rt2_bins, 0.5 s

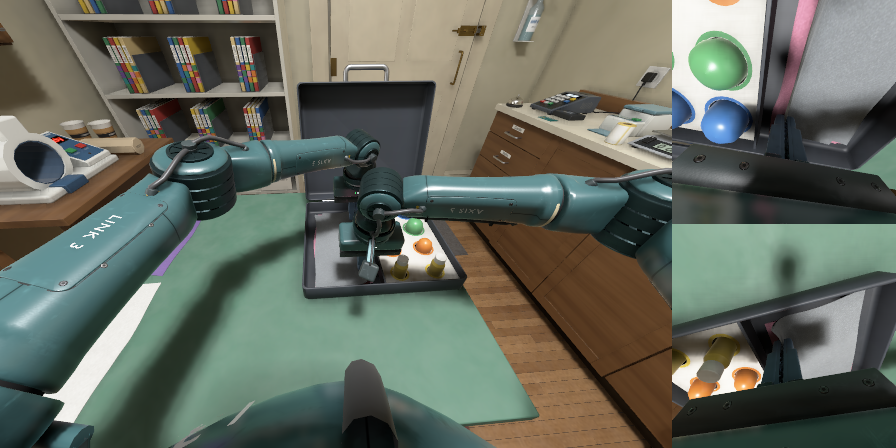R 436 -20 35, 19 4 -98, -16 99 1, 2. L 612 8 33, 20 3 -98, -16 99 0, 2. Base. Head 6 40. Camera 114 8 418, 76 7 -65, 10 -100 0

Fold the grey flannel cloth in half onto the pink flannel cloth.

0 128 128 128 128 128 128 255 128 131 127 128 128 128 194 128 128 128 128 128
